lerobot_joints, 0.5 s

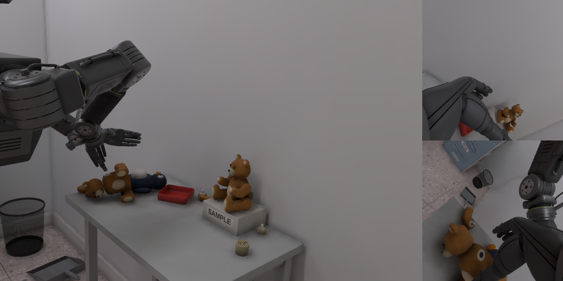R joints 106 -12 -130 94 52 -38 55, 462 147 120, 36 -26 -90, 34 93 -13, 81, tips 13 -9 104, 18 88 105, 3 87 105, -11 88 102, -23 86 86. L joints 78 51 -116 81 47 44 132, 568 143 215, -11 -99 12, -98 13 15, 81, tips 13 11 103, 17 -88 105, 3 -90 105, -11 -90 102, -23 -88 85. Torso joints 750. Base. Camera -274 -940 562, 75 61 -25, 65 -76 6
{"right_j1.pos": 105.5, "right_j2.pos": -12.3, "right_j3.pos": -130.4, "right_j4.pos": 93.6, "right_j5.pos": 52.3, "right_j6.pos": -38.4, "right_j7.pos": 55.5, "right_grip.pos": 100, "right_thumb_x.pos": 12.7, "right_thumb_y.pos": -8.8, "right_thumb_z.pos": 103.7, "right_index_x.pos": 17.6, "right_index_y.pos": 87.8, "right_index_z.pos": 104.7, "right_middle_x.pos": 3.0, "right_middle_y.pos": 87.4, "right_middle_z.pos": 104.9, "right_ring_x.pos": -10.7, "right_ring_y.pos": 87.7, "right_ring_z.pos": 102.0, "right_little_x.pos": -23.3, "right_little_y.pos": 86.5, "right_little_z.pos": 86.5, "left_j1.pos": 78.0, "left_j2.pos": 50.7, "left_j3.pos": -116.5, "left_j4.pos": 81.5, "left_j5.pos": 47.1, "left_j6.pos": 44.1, "left_j7.pos": 131.6, "left_grip.pos": 100, "left_thumb_x.pos": 12.5, "left_thumb_y.pos": 10.5, "left_thumb_z.pos": 103.1, "left_index_x.pos": 17.4, "left_index_y.pos": -88.1, "left_index_z.pos": 104.5, "left_middle_x.pos": 3.4, "left_middle_y.pos": -90.1, "left_middle_z.pos": 105.1, "left_ring_x.pos": -10.6, "left_ring_y.pos": -90.5, "left_ring_z.pos": 102.1, "left_little_x.pos": -23.4, "left_little_y.pos": -87.7, "left_little_z.pos": 85.4, "t1.pos": 750.3, "forward.pos": 0.0, "left.pos": 0.0, "turn_left.pos": 0.0}

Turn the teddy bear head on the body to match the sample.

{"right_j1.pos": 98.4, "right_j2.pos": -15.5, "right_j3.pos": -126.6, "right_j4.pos": 86.6, "right_j5.pos": 53.5, "right_j6.pos": -55.8, "right_j7.pos": 54.8, "right_grip.pos": 100, "right_thumb_x.pos": 12.8, "right_thumb_y.pos": -8.4, "right_thumb_z.pos": 104.7, "right_index_x.pos": 17.5, "right_index_y.pos": 87.0, "right_index_z.pos": 105.6, "right_middle_x.pos": 3.0, "right_middle_y.pos": 86.6, "right_middle_z.pos": 104.9, "right_ring_x.pos": -10.7, "right_ring_y.pos": 87.7, "right_ring_z.pos": 102.0, "right_little_x.pos": -23.3, "right_little_y.pos": 86.8, "right_little_z.pos": 86.9, "left_j1.pos": 78.1, "left_j2.pos": 50.8, "left_j3.pos": -116.5, "left_j4.pos": 81.6, "left_j5.pos": 47.1, "left_j6.pos": 44.0, "left_j7.pos": 131.6, "left_grip.pos": 100, "left_thumb_x.pos": 12.5, "left_thumb_y.pos": 10.5, "left_thumb_z.pos": 103.1, "left_index_x.pos": 17.4, "left_index_y.pos": -89.5, "left_index_z.pos": 103.7, "left_middle_x.pos": 3.4, "left_middle_y.pos": -90.5, "left_middle_z.pos": 105.3, "left_ring_x.pos": -10.6, "left_ring_y.pos": -90.4, "left_ring_z.pos": 102.1, "left_little_x.pos": -23.5, "left_little_y.pos": -87.7, "left_little_z.pos": 85.4, "t1.pos": 750.0, "forward.pos": 0.0, "left.pos": 0.0, "turn_left.pos": 0.0}
